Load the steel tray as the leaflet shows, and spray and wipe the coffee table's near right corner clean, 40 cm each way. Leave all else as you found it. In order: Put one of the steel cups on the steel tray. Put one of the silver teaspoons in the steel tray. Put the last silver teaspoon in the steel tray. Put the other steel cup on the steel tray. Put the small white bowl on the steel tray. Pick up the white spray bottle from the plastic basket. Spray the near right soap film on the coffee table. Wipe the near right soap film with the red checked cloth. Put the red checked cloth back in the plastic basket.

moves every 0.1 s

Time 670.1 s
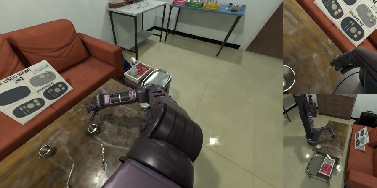C550 R429648332500600500410500543081t513490603i518589604m503590605r489590602l476588586e517599331 E436549

R500500499
E510500
E535499
E568499
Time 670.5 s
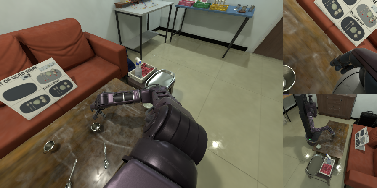C549 R437648337500600500413500549081t513490603i518589604m503590605r489590602l476588586e524599330 E440549

E598498
E616498
E614498
E596498
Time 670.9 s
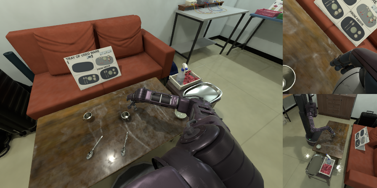C549 R492649355500600500445500583081t513490603i518589604m503590605r489590602l476588586e567599309 E467549

R500499500 E562499
hold
hold
hold
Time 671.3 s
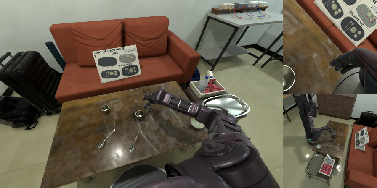C549 R511648355500600500458500591081t513490603i518589604m503590605r489590602l476588586e578599298 E476549

hold
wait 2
R485494501500502500500
R469488503500505500500
R456484505500507500500
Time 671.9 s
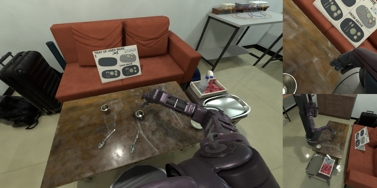C549 R505646356500600500462500592081t513490603i518589604m503590605r489590602l476588586e573601300 E476549

R450482505500507500500
R446480505500508500500e449504522
R445479506500508500500e451489529
R444479506501508500500e455467538
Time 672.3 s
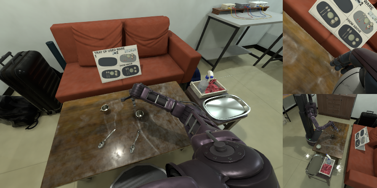C549 R484638358500600499472501596081t513490603i518589604m503590605r489590602l476588586e553603309 E476549

R445479505500508500500e455451541
R448479506500509500500e451449533
R448478507500509500500e445456521
R447478506501508500500e441465510
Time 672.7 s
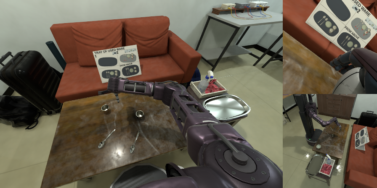C549 R461630361500600499485501599081t513490603i518589604m503590605r489590602l476588586e531583322 E476549

R449480505501507500500e442471501
R453482504500507500500e445472495
R459483503500506500500e450473491
R467486503501505500500e459478488
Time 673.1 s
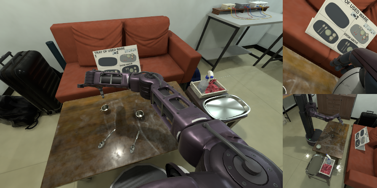C549 R441622363500600499495501600081t513490603i518589604m503590605r489590602l476588586e508571321 E476549

R475489502501504500500e466483488
R486494501
hold
hold
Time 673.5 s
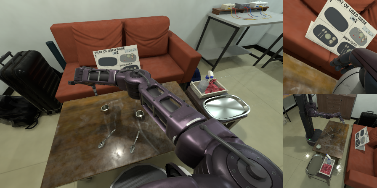C549 R434620364501600500499500600081t513490603i518589604m503590605r489590602l476588586e499566317 E476549

hold
hold
R499499499
R499499498
hold
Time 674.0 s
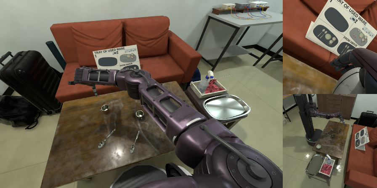C549 R434620363500600500499500600081t513490603i518589604m503590605r489590602l476588586e499566317 E476549

hold
hold
R500501499
R500505499e501506500
R500512499e501512500
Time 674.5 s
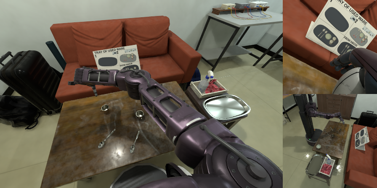C549 R434620363500600500499500600081t513490603i518589604m503590605r489590602l476588586e499567317 E476549

R500518500e501519500
R500523500e500523500
R500528499e500527499
R500526499e500525499
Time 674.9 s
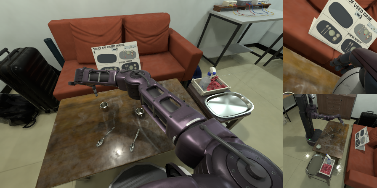C549 R434621363500600500499500600081t513490603i518589604m503590605r489590602l476588586e499567317 E476549

R500522499e500522500
R500521499e500522500
R500522499e500523500
R500521499e500522500
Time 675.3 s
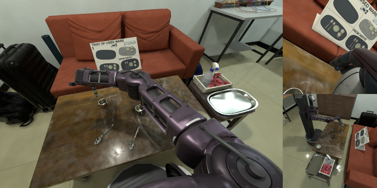C549 R434621363500600500499500600081t513490603i518589604m503590605r489590602l476588586e499567317 E476549

R500520499e500522500
R500520500e500521500
R500521500e500522500
R499521499e500522500
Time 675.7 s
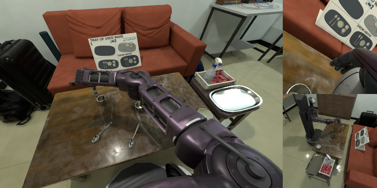C549 R434621363500600500499500600081t513490603i518589604m503590605r489590602l476588586e499567317 E476549

R499521499e500523500
R500518499e501521501
R500513499e501515501
Re501508500
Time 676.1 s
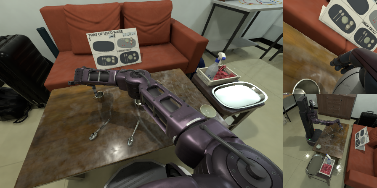C549 R434619363500600500499500600081t513490603i518589604m503590605r489590602l476588586e499566317 E476549

hold
hold
hold
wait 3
Ri501500500r500487501l500496502
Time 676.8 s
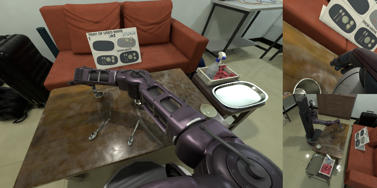C549 R434619363500600500499500600081t513490603i518589604m503590605r489590602l476588586e499567317 E476549

Ri502500500m501500500r500463494l502476506
Rm502500500r502447471l505451493
Rr502458456l506450469
Rr502482463l504471462
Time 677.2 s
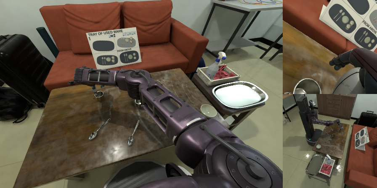C549 R434619363500600500499500600081t513490603i520589604m505590605r491537577l481540580e499567317 E476549

Rr501497482l501493472
Rl500500488
R500501500t500503501i500496501m500496500r500500496l500500495
R499509498t500505501i500494501m500495500
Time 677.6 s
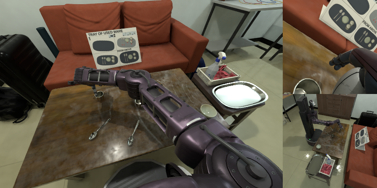C549 R434620363500600500499500600081t513490603i520588605m505589605r492534558l482532551e499567317 E476549

R498519495500500501500m500495500
R497524494t500504500m500496500
R498525495t500506501i500497500
R499521497t500501500i501500500
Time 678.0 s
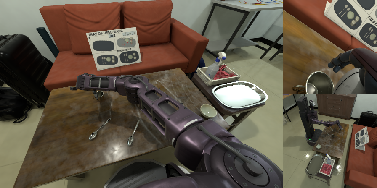C549 R433629362500600500499500600074t513496604i520582605m505583605r492534556l482533550e497572315 E476549

R500516499
R500509499i500501500
hold
R500500500
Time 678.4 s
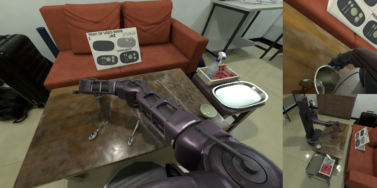C549 R433634362500600500499500600074t513496604i520583605m505583605r492534556l482533550e497575314 E476549

hold
hold
Rt500504500i500497500m500496500
Rt500513500i500488500m500488500
Rm500488500
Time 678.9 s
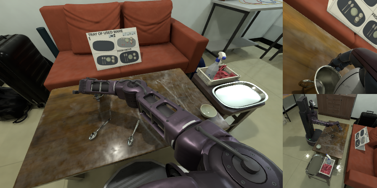C549 R433634362500600500499500600059t513503605i520575606m505575605r492534556l482533550e497575314 E476549

Rt500512500i500489500m500488500
Ri500493500m500492500
Rt500505500i500498500m500497500r500500499l501500499
Rt500509499i500496499m500497499r500500497l501500498
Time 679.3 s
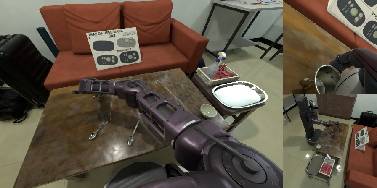C549 R433634362500600500499500600045t513510605i520569605m505567605r492534555l482533550e497575314 E476549

Rt500513499i500495500m500496499
Rt500511499l501500498
Rt501512499i499492500m500494499r500500498l501500498
Rm500493499r500500498
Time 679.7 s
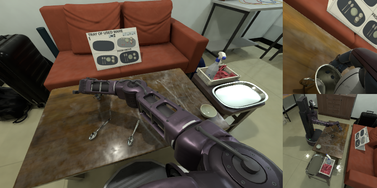C549 R433634362500600500499500600042t513513605i520568606m505567605r492534552l483533547e497575314 E476549

Rt501512498i499492499r500500498l500500498
Rr500500498l500500498
R500498499
R500486499m500495499r500500498l500501498
R500468499e507480509
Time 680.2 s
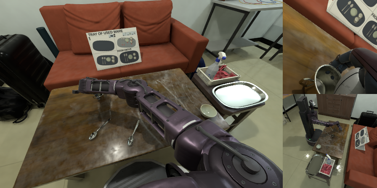C549 R433632361500600500499500600042t513512604i520567606m505566605r492534550l482533545e497574315 E476549

R504456496501494500500e517466518
R511452492500487500500r500501498l500501499e531458523
R517465489499480500500e541467521
R520480486499475499500e545480517
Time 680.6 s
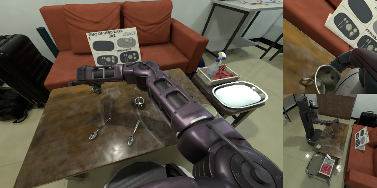C549 R437615359499600501482499598042t513512604i520567605m505566605r492535548l482534543e509560323 E476549

R521492484500473499500e545490514
R521498484500473500500
R521499484499472500500r499501499l500501500
R521498484499472500500
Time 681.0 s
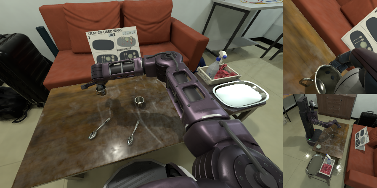C549 R446611353500600501445499584042t513512604i520567605m505566605r492535547l482535543e527555328 E476549

R521500484499472500500
R522500485500472500500
R521500485500473500500
R521500485500473500500
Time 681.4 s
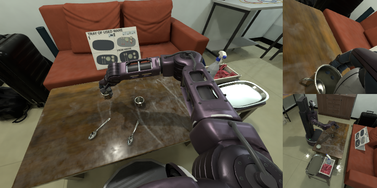C549 R455611346499600501417499555042t513512604i520567605m505566605r491536547l482535543e541555328 E476549

R521500485499472500500
R521500485499472500500
R520499485500473500500
R521500484500473500500
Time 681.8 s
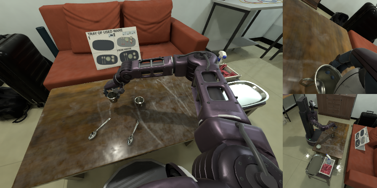C549 R464611340499600500402499519042t513512604i520567605m505566605r491536547l482535543e552555327 E476549

R521500484500472500500
R520500485500472500500e514503496
R521500485500472499500
R521500485500472499500
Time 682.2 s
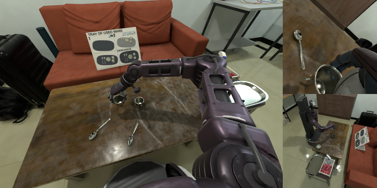C549 R473612334499600501402500478042t513512604i520567605m505566605r491536547l482535543e559557325 E476549

R521501485499473500500
R520500485499473500500
R521500485500473499500
R521500485500472499500e503498499
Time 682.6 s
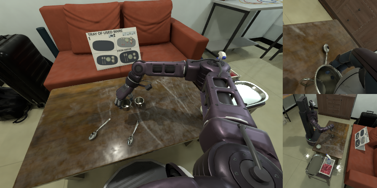C549 R482612328499600501419500442042t513512604i520567605m505566605r491536547l482535543e562560324 E476549

R520500485500472500500e503496499
R520500485500473500500e500498500
R519501486499476499500e500500500
R517500488499478499500e499493501
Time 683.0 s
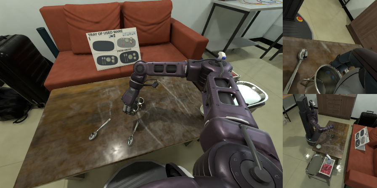C549 R491613322499600500447500415042t513512604i520567605m505566605r491536547l482535543e563560323 E476549

R513499490500482499500e499489501
R510499492500486499500
R506500495500492499500e498493501
Re498494501
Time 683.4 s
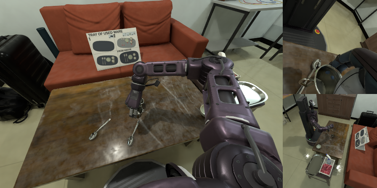C549 R496613319500600500466500406042t513512604i520567605m505566605r491536547l482535543e562556324 E476549

hold
R499499499500500500500
hold
hold
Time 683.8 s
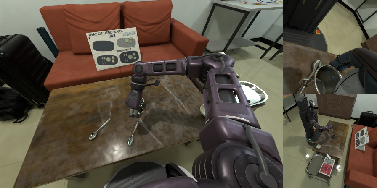C549 R495612319500600500466500406042t513512604i520567605m505566605r491536547l482535543e562555324 E476549

Rt502513498r500501500 B500499500
B499496500
B498491501
B497486501
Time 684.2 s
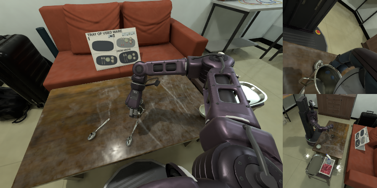C549 R496613319500600500466500406042t514512604i520567605m505566605r491536547l482535543e562555324 E476549

B495481502
B494475502
B493470502
B492465502
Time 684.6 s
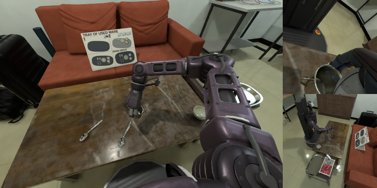C549 R496613319500600500466500406042t514512604i520567605m505566605r491536547l482535543e561555323 E476549

B491460503
B490456504
B489451504
Rt500513498 B488448504
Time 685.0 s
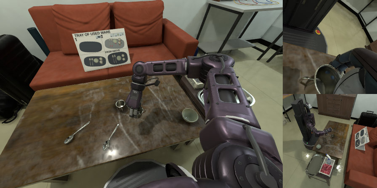C549 R496613319500600500466500406042t514512604i520567605m505566605r491536547l482535543e560555323 E476549

B487444504
B486442505
B485437505
B485434505
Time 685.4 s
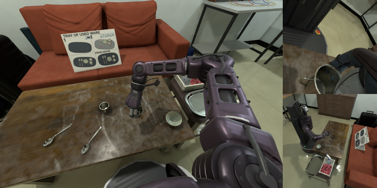C549 R496613319500600500466500406042t514512604i520567605m505566605r491536547l482535543e559555323 E476549

B485432505
B484430506
B484430506
B483428505
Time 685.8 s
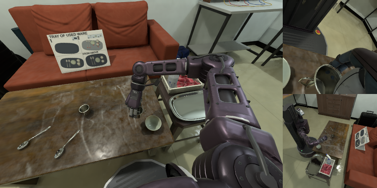C549 R495613319500600500466500406042t514512604i520567605m505566605r491536547l482535543e559555323 E476549

B483427505
B483426506
B483426506
B483426506
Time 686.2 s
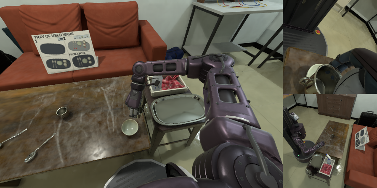C549 R495613319500600500466500406042t514512604i520567605m505566605r491536547l482535543e558555323 E476549

Rt499512498 B483428505
B483428506
B484430506
B485432505
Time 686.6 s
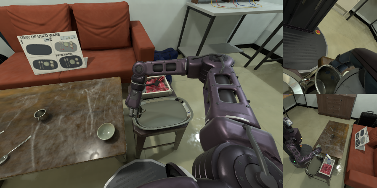C549 R495613319500600500466500406042t512512604i520567605m505566605r491536547l482535543e559555323 E476549

B485434505
B485435505
B486439505
B487442504
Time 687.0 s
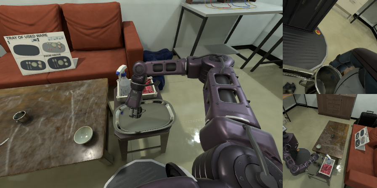C549 R495613319500600500466500406042t512512604i520567605m505566605r491536547l482535543e559555323 E476549

Rt502513498 B488447504
B488450504
B489454504
B490459503
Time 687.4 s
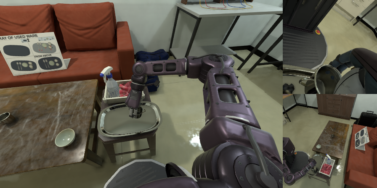C549 R495613319500600500466500406042t513512604i520567605m505566605r491536547l482535543e560555323 E476549

B491464503
B493468503
B494473502
B495478501
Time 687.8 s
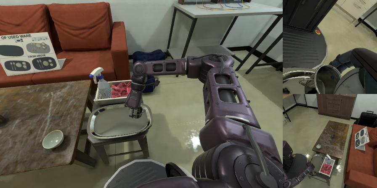C549 R495613319500600500466500406042t513512604i520567605m505566605r491536547l482535543e561555324 E476549

B496483501
B497488501
B498494501
hold
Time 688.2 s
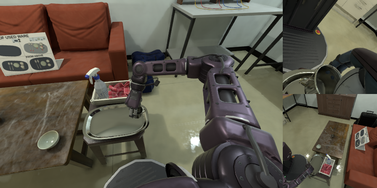C549 R495613319500600500466500406042t513512604i520567605m505566605r491536547l482535543e562555324 E476549

hold
hold
hold
R498509496500501500500e497501501
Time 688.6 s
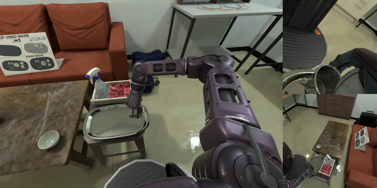C549 R495613319500600500466500406042t513512604i520567605m505566605r491536547l482535543e562555324 E476549

R495518494e495500502
R495527495500501500500e494505502
R497531497
R499530498
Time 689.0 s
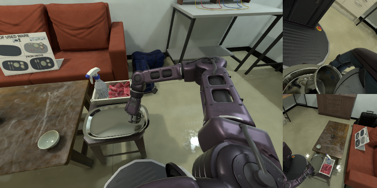C549 R494625317500600499464499407042t513512604i520567605m505566605r491536547l482535543e559558325 E476549

R500525498
R500519499501501500500
R500513499
R500506499
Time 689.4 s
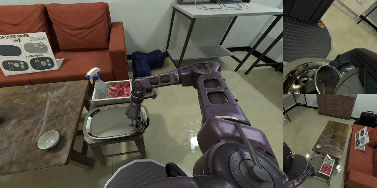C549 R494632317500600500464500407042t513512604i520567605m505566605r491536547l482535543e558563325 E476549

R500501500
hold
hold
Rt500509499i499495499m500496499
Rt500503500i500498500m500499500
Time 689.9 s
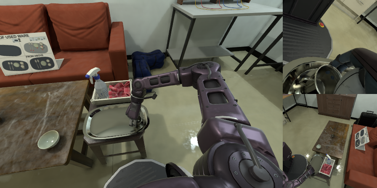C549 R494632317500600500464500407042t513512604i520568605m505566605r491536547l482535543e558563325 E476549

Rt500499500i500501500m500501500
Rt500497500i500503500m500503500
Rt500495500i500505500m500505500
Rt500486500i500514500m500514500r500498502l500498502
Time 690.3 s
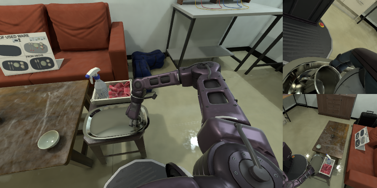C549 R494632317500600500464500407051t513508604i520572605m505570605r491536547l482535543e558563325 E476549

Rt500489500i500510500m500511500r500499503l500499502
Rr500498506l501498504
Rl500499502
Rr500500502
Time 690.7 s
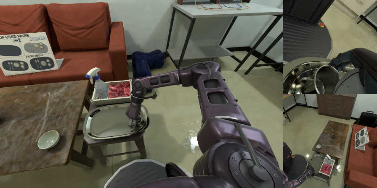C549 R494632317500600500464500407069t513498604i520580605m505580605r491534553l481533547e558563325 E476549

Rr500500502l500500501
hold
R499500499
R499498499r500500502l501500501
R500484499l500500501
R500470500l500500501e505483500
